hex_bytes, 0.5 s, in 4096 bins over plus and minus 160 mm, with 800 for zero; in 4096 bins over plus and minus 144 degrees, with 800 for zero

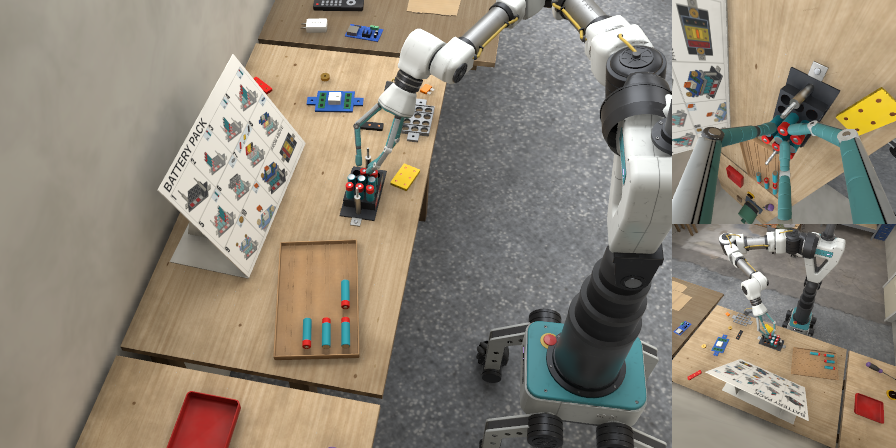R -4 1296 1173, -44 80 -39, 87 27 -42, 20, tips 0 -19 199, 12 6 198, -14 10 199. Base. Camera 2176, -5 79 61, 100 6 0

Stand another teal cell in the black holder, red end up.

2E193E912782822A1ED918007F280283082280D7DF802800800800800
